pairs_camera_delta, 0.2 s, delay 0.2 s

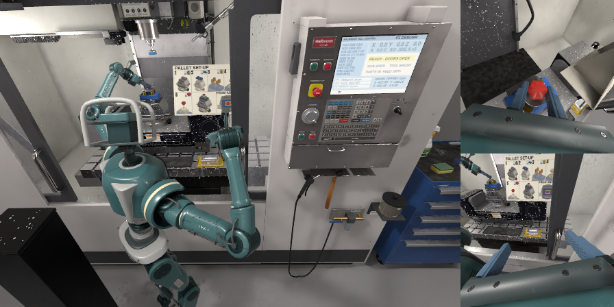R -28 -79 902, -11 -17 98, 96 -28 6, 110. L -534 -438 1476, 57 23 79, 70 37 -61, 34. Base. Camera 1886, -3 -83 -55

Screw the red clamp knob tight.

R: position x=-1 y=+0 z=+0 | L: position x=-2 y=+2 z=+2 rotation rx=+0.5 ry=+10.3 rz=+6.7 grip=+15 | base forward=+0 left=+0 turn_left=+0.0
